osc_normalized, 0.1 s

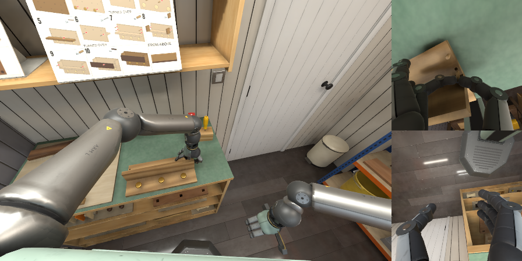R 261 -281 900, -1 0 -100, -20 98 1, 83, tips 0 -51 145, 23 50 147, 0 49 147, -23 50 147. L 571 43 907, 1 4 -100, -27 -96 -4, 2, tips 0 12 129, 23 -90 138, 0 -7 130, -23 -90 138. Base. Head 2 47. Camera 135 1 1644, 68 3 -73, 4 -100 0

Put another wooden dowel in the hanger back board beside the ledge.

[0.000, 0.000, 0.000, 0.000, 0.000, 0.000, -0.32, 0.000, 0.000, 0.000, 0.000, 0.000, 0.000, 0.000, 0.000, 0.000, 0.000, 0.000, 0.000, -0.002, 0.005, -0.003, 0.000, 0.000, 0.000, 1.00, 0.000, 0.000, 0.000, 0.000, 0.000, 0.000, 0.000, 0.000, 0.000, 0.000, 0.000, 0.000, 0.000, 0.000, 0.000, 0.000, 0.000]
